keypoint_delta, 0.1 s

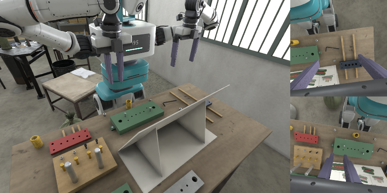R -106 285 518, 0 100 0, 82 0 57, 31. L 208 284 734, 0 100 0, 82 0 57, 128. Base. Camera 539, 2 58 82, 100 -4 0

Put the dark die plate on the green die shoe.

L500500500 B500500494
